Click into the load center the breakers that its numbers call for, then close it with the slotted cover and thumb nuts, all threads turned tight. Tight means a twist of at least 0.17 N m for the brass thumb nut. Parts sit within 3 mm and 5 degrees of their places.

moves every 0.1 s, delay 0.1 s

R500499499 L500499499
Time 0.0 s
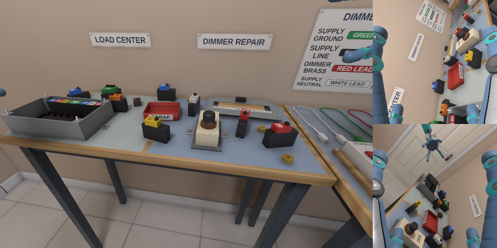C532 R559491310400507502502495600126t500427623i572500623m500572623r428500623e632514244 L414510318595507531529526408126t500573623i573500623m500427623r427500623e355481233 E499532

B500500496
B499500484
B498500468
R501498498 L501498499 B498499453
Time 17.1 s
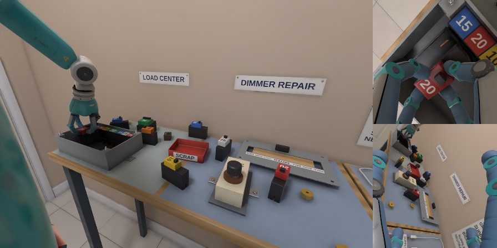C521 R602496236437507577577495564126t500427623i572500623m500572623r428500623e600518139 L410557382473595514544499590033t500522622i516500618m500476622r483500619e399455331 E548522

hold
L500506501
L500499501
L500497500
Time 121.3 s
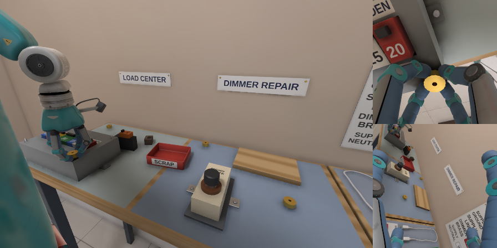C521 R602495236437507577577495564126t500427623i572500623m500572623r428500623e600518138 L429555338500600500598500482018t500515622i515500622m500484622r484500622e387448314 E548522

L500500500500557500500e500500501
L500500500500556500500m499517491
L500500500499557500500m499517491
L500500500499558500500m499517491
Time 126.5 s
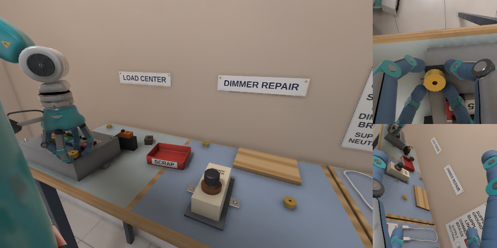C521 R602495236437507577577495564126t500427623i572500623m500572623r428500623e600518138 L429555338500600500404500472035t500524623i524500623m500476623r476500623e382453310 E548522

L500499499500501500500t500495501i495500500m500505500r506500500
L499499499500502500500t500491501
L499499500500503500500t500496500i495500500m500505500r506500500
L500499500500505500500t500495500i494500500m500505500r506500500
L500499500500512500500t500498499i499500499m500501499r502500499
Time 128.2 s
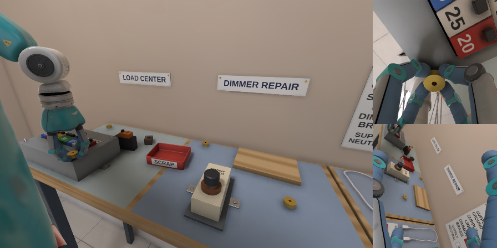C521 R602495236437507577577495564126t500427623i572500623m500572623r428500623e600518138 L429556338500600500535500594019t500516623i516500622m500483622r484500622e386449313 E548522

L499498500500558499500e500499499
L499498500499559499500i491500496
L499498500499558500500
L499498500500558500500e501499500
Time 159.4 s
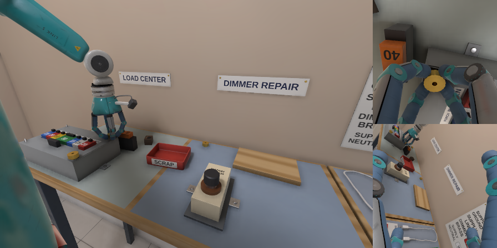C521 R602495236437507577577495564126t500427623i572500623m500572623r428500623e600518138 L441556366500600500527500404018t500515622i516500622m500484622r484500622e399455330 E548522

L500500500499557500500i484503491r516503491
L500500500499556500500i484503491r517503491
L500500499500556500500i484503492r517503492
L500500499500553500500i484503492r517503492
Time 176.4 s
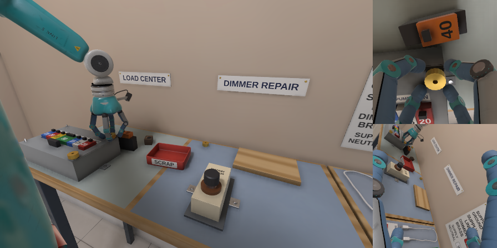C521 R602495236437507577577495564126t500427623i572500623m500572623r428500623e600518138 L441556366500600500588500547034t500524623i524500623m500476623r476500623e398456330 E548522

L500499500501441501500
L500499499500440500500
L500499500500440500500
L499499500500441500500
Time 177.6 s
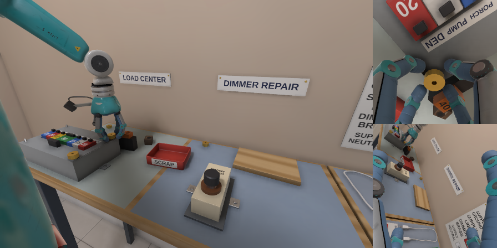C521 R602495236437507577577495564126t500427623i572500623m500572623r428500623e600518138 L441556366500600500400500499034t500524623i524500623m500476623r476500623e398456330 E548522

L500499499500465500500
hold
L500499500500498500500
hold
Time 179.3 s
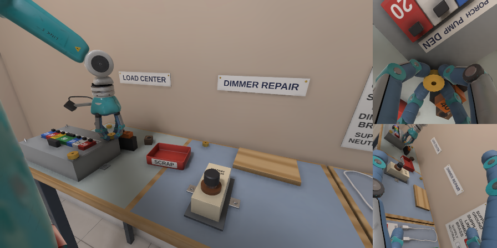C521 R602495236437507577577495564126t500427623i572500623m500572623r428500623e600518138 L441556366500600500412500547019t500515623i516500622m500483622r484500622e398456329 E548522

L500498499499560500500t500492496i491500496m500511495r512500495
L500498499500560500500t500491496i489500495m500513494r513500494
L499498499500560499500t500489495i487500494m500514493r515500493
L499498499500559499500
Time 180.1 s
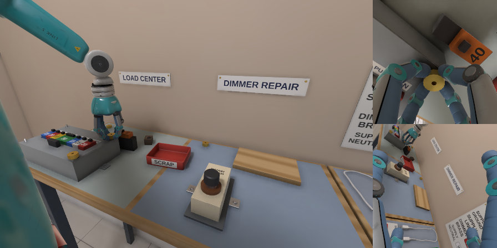C521 R602495236437507577577495564126t500427623i572500623m500572623r428500623e600518137 L441556366500600500564500577018t500515623i516500622m500483622r484500623e398457329 E548522

L498498499500560500500
L498498499500559500500
L498498500500560500500
L498498500500561500500
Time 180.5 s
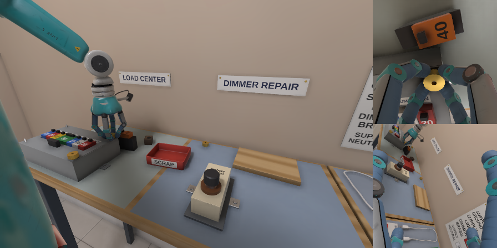C521 R602495236437507577577495564126t500427623i572500623m500572623r428500623e600518138 L441556366500600500600500498019t500515623i516500622m500483622r484500623e398457330 E548522

L498498500500556500500
L498498500500535500500
hold
hold
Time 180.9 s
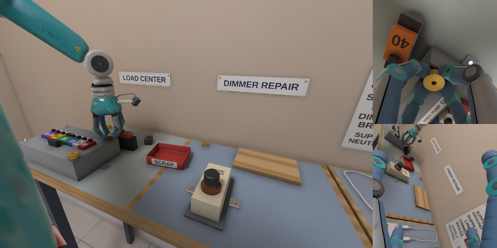C521 R602495236437507577577495564126t500427623i572500623m500572623r428500623e600518138 L441556366500600500579500439019t500515623i517500622m500483622r485500622e398456329 E548522

Lr513500493
L499499501500501500500t500487493i483500491m500517491r516500491
L498499501500504500500t500479486i473500482m500527482r526500482
L498498501500508500500t500476483i468500477m500532477r531500477
L499498502500516501500t500476483i467500476m500533476
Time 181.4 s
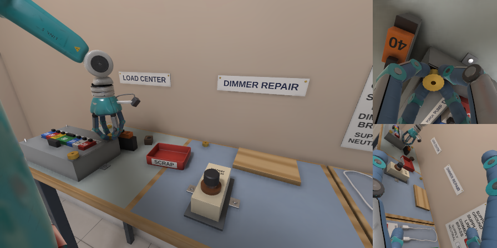C521 R602495236437507577577495564126t500427623i572500623m500572623r428500623e600518138 L441556366501600499576499435017t500514622i517500622m500483622r486500621e398456330 E548522

L499498502501525501500t500476483i466500473m500534473r531500476
L499498503501535500500i465500473m500535473
L499498503500543499500i465500472
L500498503500547499500m501535473
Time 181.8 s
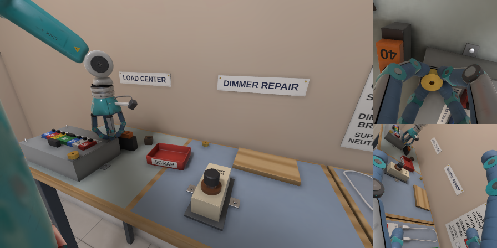C521 R602495236437507577577495564126t500427623i572500623m500572623r428500623e600518138 L441556366500600500544500410017t500513622i517500622m500483622r487500621e398457330 E548522

L500498502500548500500
L500498502500548500500
L500498502500548499500
L502498502500548499500
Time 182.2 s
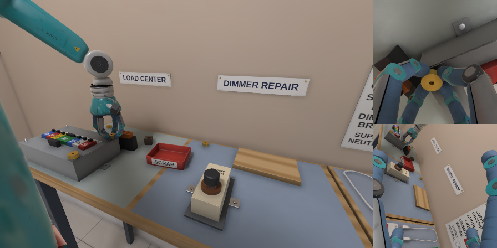C521 R602495236437507577577495564126t500427623i572500623m500572623r428500623e600518138 L440556366499600500476499403016t500512621i518500622m500483622r489500621e398456330 E548522

L503498501500546500500i464500473m501535473r528500478
L505498498500529499500i461500471m502532474r524500481
L505498496500512499500m502530476r522500483
Lt501476483m503530475
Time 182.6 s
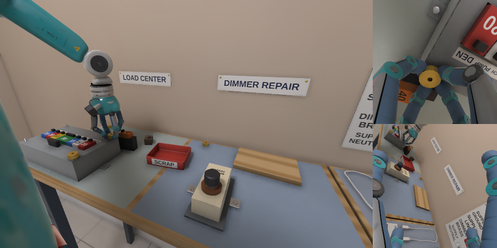C521 R602495236437508577577495564126t500427623i572500623m500572623r428500623e600518137 L440556367500600500433500426013t500513622i522500623m500487621r492500619e398456329 E548522

Lt501476483i460500470m503530475
Lt501482488i467500480m502524483r517500488
Lt500493497i487500496m501509496r506500497
Lt500501500i501500500m500499500r499500500
Lt500502500i503500500m500500499r500500499
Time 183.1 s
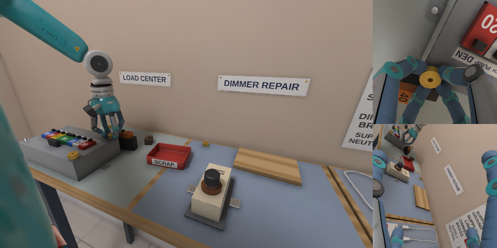C521 R602495236437507577577495564126t500427623i572500623m500572623r428500623e600518138 L440556367500600500432500427016t500514622i521500623m500484622r489500621e398456329 E548522

Lt500503500i504500500m500499499r499500499
Lt500504500i505500500m500498499r499500499
Lt500512500i508500500m500491500r487500501
Li505500500m500489501r484500502
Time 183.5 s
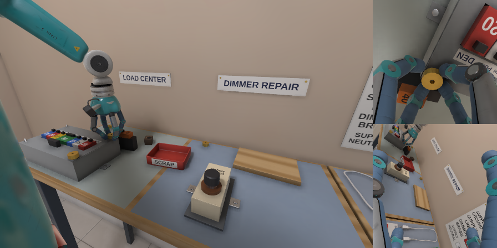C521 R602495236437507577577495564126t500427623i572500623m500572623r428500623e600518138 L441556366500600500431500428024t500518622i526500623m500481622r485500621e398456329 E548522

Lt500508501i501500500m500491501r484500502
Li499500500m500496501r493500501
L499497499r499500501
L500490499
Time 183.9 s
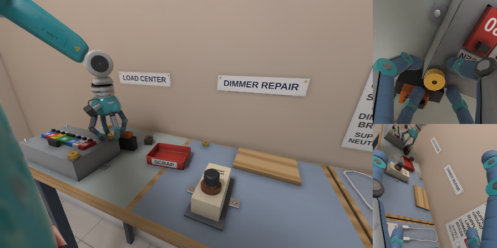C521 R602495236437507577577495564126t500427623i572500623m500572623r428500623e600518138 L441556366500600500431500428043t500528623i529500623m500472623r470500623e398456329 E548522

L503482500500498500500
L514475503500493500500r501500500
L526475506501487500500
L539488508501482501500e505529514
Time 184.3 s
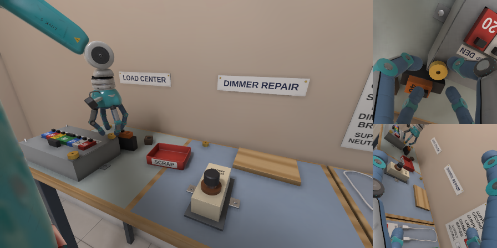C521 R602495236437507577577495564126t500427623i572500623m500572623r428500623e600518138 L445548367500600500436500423043t500528623i528500623m500472623r472500623e399454329 E548522

L548502510501478501500
L552509511502476500500
L552510511502475500500
L552510510502475500500
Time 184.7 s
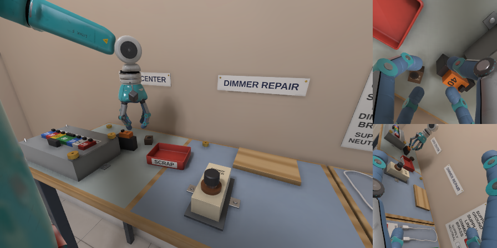C521 R602495236437507577577495564126t500427623i572500623m500572623r428500623e600518137 L466549371499600502465501406043t500528623i528500623m500472623r472500623e407476339 E548522

L551511509502476500500
L552511510502476499500
L551510510502476499500
L551510510502475499500
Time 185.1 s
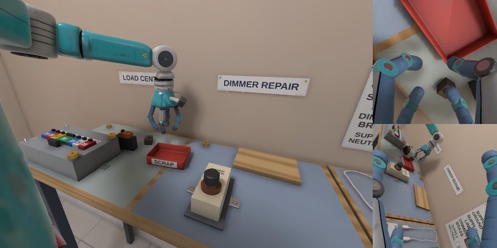C521 R602495236437507577577495564126t500427623i572500623m500572623r428500623e600518137 L492554377498600504506504400043t500528623i528500623m500472623r472500623e427491346 E548522

L551510509503476499500
L548509509503478499500
L542508508502480499500
L531506505501485499500
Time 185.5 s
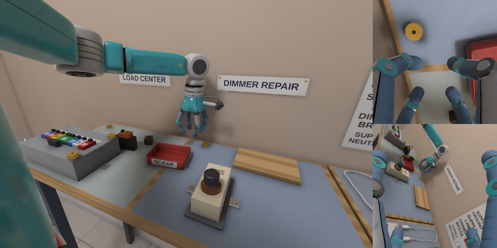C521 R602495236437507577577495564126t500427623i572500623m500572623r428500623e600518137 L511558380498600506536506407043t500528623i528500623m500472623r472500623e449498346 E548522

L519503503501490499500
L509501502
L502500500501499500500
hold
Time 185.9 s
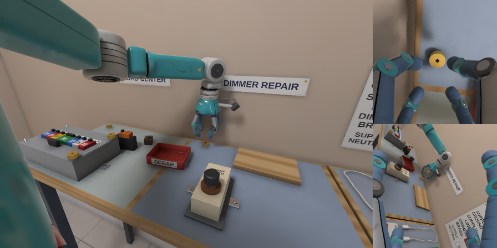C521 R602495236437507577577495564126t500427623i572500623m500572623r428500623e600518138 L519560382497600506548507412043t500528623i528500623m500472623r472500623e456499346 E548522

hold
hold
L499498500
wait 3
L499505499
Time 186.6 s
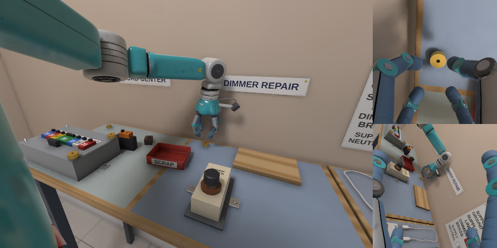C521 R602495236437507577577495564126t500427623i572500623m500572623r428500623e600518138 L519560382497600507547507412043t500528623i528500623m500472623r472500623e456499346 E548522

L499512498
L500518498
L500519498
L500517499
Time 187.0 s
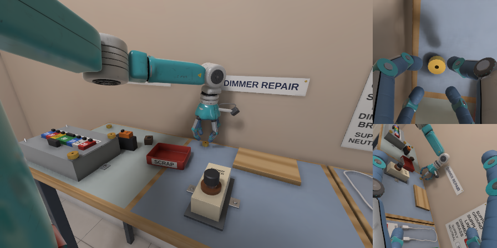C521 R602495236437507577577495564126t500427623i572500623m500572623r428500623e600518138 L519566381497600507547507412043t500528623i528500623m500472623r472500623e457502344 E548522

L500513499
L500507499
hold
hold
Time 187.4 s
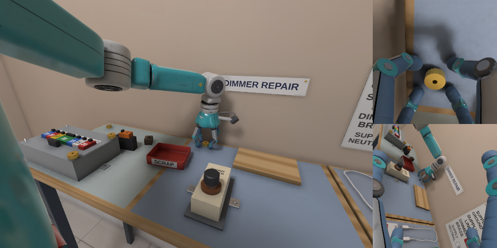C521 R602495236437507577577495564126t500427623i572500623m500572623r428500623e600518138 L519571381497600507547507412043t500527623i528500623m500472623r472500623e458504344 E548522

hold
Lt500492500i492500500m500508500r509500500
Lt500489500i488500500m500512500r513500500
Lt500489500i488500500m500512500
Lt500495498i492500497m500508497r508500497
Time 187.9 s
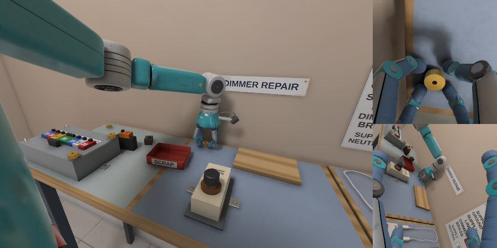C521 R602495236437507577577495564126t500427623i572500623m500572623r428500623e600518138 L519571381498600507547507412024t500518623i519500624m500481623r481500624e458504344 E548522

Lt500488494i482500491m500517491r518500490
Lt500482490i475500485m500525485r526500484
L499494499t500482490i474500484m500525485r526500484
L499485499
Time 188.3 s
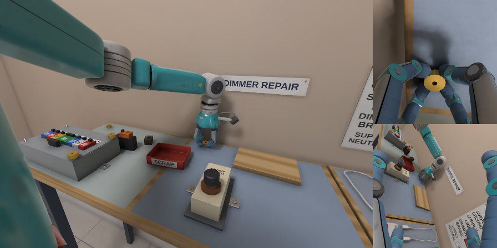C521 R602495236437507577577495564126t500427623i572500623m500572623r428500623e600518137 L519571381497600507547507412018t500515622i515500622m500484621r484500622e457503344 E548522

L495474498
L489463495t500483490i476500485
L479461489
L467466482
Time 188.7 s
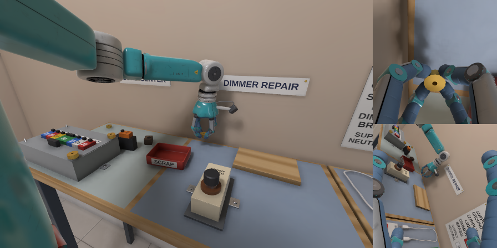C521 R602495236437507577577495564126t500427623i572500623m500572623r428500623e600518138 L514557379498600507547507412018t500515622i515500622m500484621r485500622e449497347 E548522

L458476478500499500500
L454486477500497500500
L451492477499491500500
L449494480499481499500
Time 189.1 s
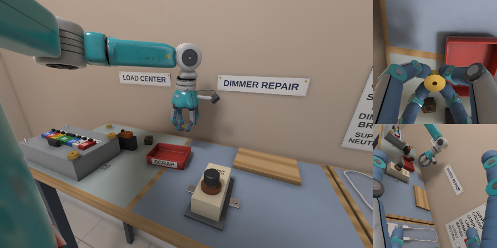C521 R602495236437507577577495564126t500427623i572500623m500572623r428500623e600518138 L494551369497600507553507416018t500515622i515500622m500484621r485500622e426490346 E548522

L448495484500470498500
L447495487501459497500
L450494490501451497500
L454494494500447497500
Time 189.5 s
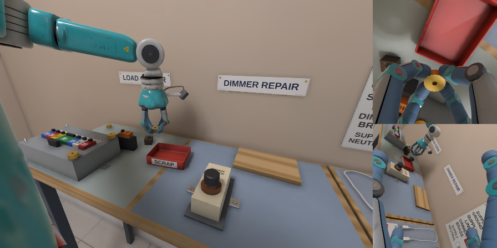C521 R602495236437507577577495564126t500427623i572500623m500572623r428500623e600518138 L472549363498600506591504459018t500515622i515500622m500484621r485500622e406477338 E548522

L457495496500446497500
L460496498501445497500
L461496498501445498500
L461495498500445498500
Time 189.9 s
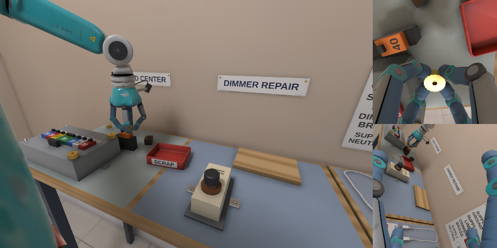C521 R602495236437507577577495564126t500427623i572500623m500572623r428500623e600518138 L454547362498600505592500539018t500515622i515500622m500484621r485500622e399458331 E548522

L461495499500446498500
L460495499500445498500
L460495498501445498500
L460495498501445498500
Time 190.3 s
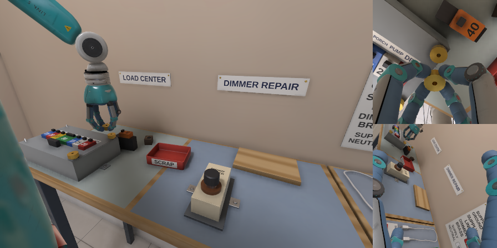C521 R602495236437507577577495564126t500427623i572500623m500572623r428500623e600518138 L434546362498600503523497597018t500515622i515500622m500484621r485500622e401441324 E548522

L461496498500445498500
L461496499500445498500
L461496499500446499500
L461495499500446499500
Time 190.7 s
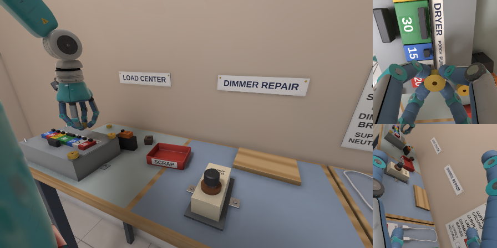C521 R602495236437507577577495564126t500427623i572500623m500572623r428500623e600518138 L419544361499600502452497588018t500515622i515500622m500484621r485500622e403433320 E548522

L461495498500445499500
L461495498500446499500
L461495498500446499500t500482489i476501485r525501485
L461496498499446499500
